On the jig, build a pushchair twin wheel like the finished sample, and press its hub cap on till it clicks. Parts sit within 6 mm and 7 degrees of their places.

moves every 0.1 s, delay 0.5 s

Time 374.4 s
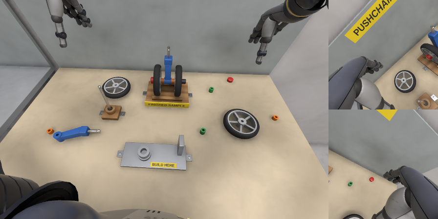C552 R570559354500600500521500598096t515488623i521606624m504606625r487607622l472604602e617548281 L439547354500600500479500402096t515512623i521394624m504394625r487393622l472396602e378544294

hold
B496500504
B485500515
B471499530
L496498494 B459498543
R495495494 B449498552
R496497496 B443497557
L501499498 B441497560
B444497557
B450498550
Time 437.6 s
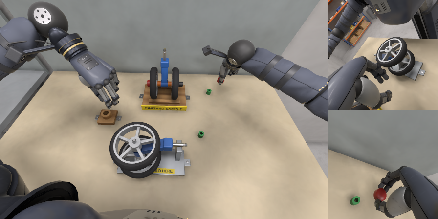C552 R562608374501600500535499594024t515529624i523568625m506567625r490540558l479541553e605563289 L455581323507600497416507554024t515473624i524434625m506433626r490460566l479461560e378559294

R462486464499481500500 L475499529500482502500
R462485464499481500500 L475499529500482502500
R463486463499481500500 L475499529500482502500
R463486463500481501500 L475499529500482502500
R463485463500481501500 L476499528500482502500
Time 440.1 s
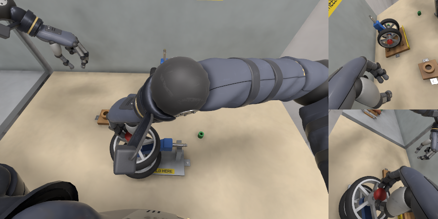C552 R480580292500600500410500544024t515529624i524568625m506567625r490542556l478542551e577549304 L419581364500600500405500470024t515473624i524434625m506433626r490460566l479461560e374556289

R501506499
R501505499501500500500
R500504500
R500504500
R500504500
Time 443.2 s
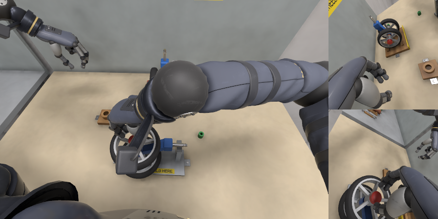C552 R480581292500600500410500544035t515522625i524572626m506571625r490540566l478539560e578550304 L419581364500600500405500470024t515473624i524434625m506433626r490460566l479461560e374556289

Rt500505500i499494500m500495500
R500501500t500505500i500494500m500495500
R500501500t499505500i500494500m500495500
R500501500t499505500i500494500m500495500
R500501500t500505500i500494500m500495500
R500501500t500506500i500494500m500495500
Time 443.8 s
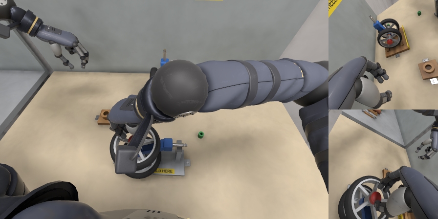C552 R480581292500600500410500544024t515528625i524566626m506567625r490540566l478539560e578550304 L419581364500600500405500470024t515473624i524434625m506433626r490460566l479461560e374556289

R500501500t500506500i500494500m500494500
R500501499t500506500m500494500
R500502499t500503499i500497499m500499499
R500503500t500507498i499496499m500498499r500500499l501500499
R501505500t501511496i499494498m500496498r500500497l501500497
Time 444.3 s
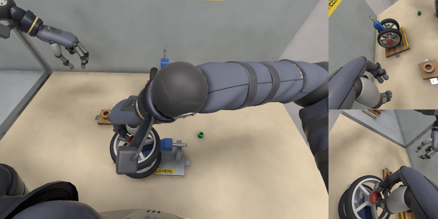C552 R480582292500600500410500544008t515535625i524557626m506559626r490540566l478539560e578550304 L419581364500600500405500470024t515473624i524434625m506433626r490460566l479461560e374556289

R501507500t501512496i498494498m499494498
R501509500i498494497r500500497l501500497
R500512500r500500497l501500498
R501514501t502511496l500500498
R501515501r500500497l500500498
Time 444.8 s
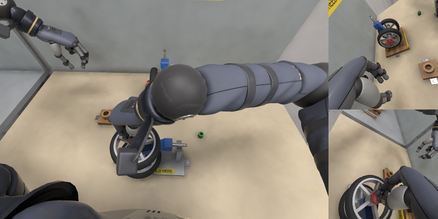C552 R480582292500600500410500544000t515542624i524551626m506553625r490540566l479539560e578551304 L419580364500600500405500470024t515473624i524434625m506433626r490460566l479461560e374556289

R501516501
Rr500501497l500501498
R501515502
R501510502
R501504502r500501498l500501498
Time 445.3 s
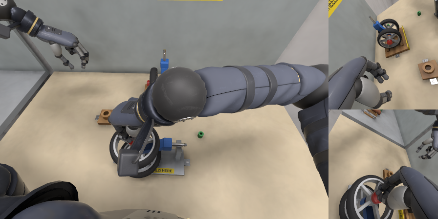C552 R479583293499600501410498544000t514544624i524551625m506551625r490540561l479539555e578552305 L419580364500600500405500470024t515473624i524434625m506433626r490460566l479461560e374556289

R501499501e497501500
R501495500
R500495500r499502499l500501499
R500497500l500501500
hold
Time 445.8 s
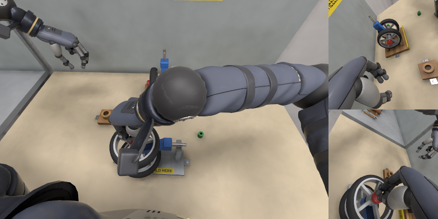C552 R480583292499600500410499544000t514544624i524551625m506551625r490541557l479541552e578551304 L419580364500600500405500470024t515473624i524434625m506433626r490460566l479461560e374556289

hold
Rm500497498
Rt501502499i500501500m501503500r500499502l500499501
R501500499t501487501i502513501m501514501r500498506l501498505
Rt501478501i502522501m500518501r500499506
